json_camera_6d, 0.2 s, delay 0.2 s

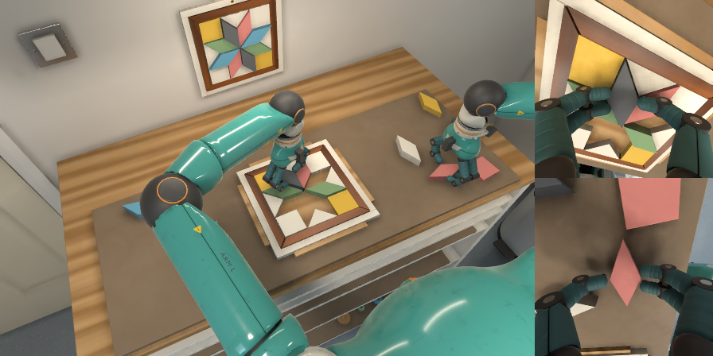R 441 -18 915, 6 59 81, 36 74 -57, 40, tips 0 -29 130, 12 28 131, -12 28 131. L 53 -2 915, 6 58 82, 70 -61 38, 32, tips 0 25 129, 12 -23 131, -12 -24 130. Base. Camera 778, -6 -59 -81
{"right": {"position": [0.441, -0.018, 0.915], "rotation": [0.930, -0.327, 0.167, 0.362, 0.739, -0.568], "gripper": 0.040, "thumb": [0.000, -0.029, 0.130], "index": [0.012, 0.028, 0.131], "middle": [-0.012, 0.028, 0.131]}, "left": {"position": [0.053, -0.002, 0.915], "rotation": [-0.715, -0.545, 0.439, 0.697, -0.611, 0.376], "gripper": 0.032, "thumb": [0.000, 0.025, 0.129], "index": [0.012, -0.023, 0.131], "middle": [-0.012, -0.024, 0.130]}, "base": [0.000, 0.000, 0.000]}

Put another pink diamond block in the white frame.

{"right": {"position": [0.441, -0.018, 0.915], "rotation": [0.931, -0.326, 0.164, 0.360, 0.740, -0.569], "gripper": 0.031, "thumb": [0.000, -0.024, 0.130], "index": [0.012, 0.023, 0.131], "middle": [-0.012, 0.023, 0.131]}, "left": {"position": [0.053, -0.001, 0.916], "rotation": [-0.714, -0.544, 0.440, 0.697, -0.610, 0.377], "gripper": 0.017, "thumb": [0.000, 0.021, 0.127], "index": [0.012, -0.019, 0.129], "middle": [-0.012, -0.020, 0.129]}, "base": [0.000, 0.000, 0.000]}
